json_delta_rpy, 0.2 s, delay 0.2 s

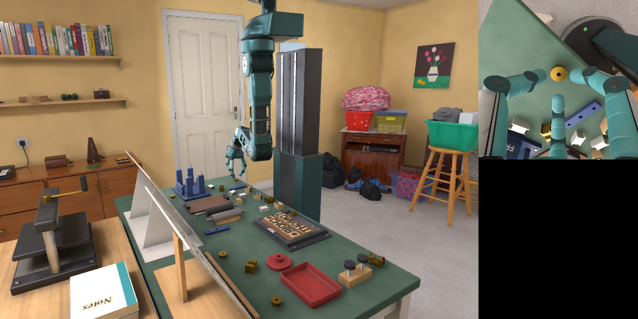R 46 -312 45, -1 -1 -100, -25 97 -1, 36, tips 0 -26 153, 23 13 153, -23 13 152. Base. Camera 695 1041 526, -43 -86 -26, -89 45 -3

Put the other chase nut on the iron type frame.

{"arm": {"position": {"x": 14.4, "y": 12.3, "z": 7.7}, "rotation": {"roll": -3.4, "pitch": 3.6, "yaw": 12.0}, "grip": 0.25}}
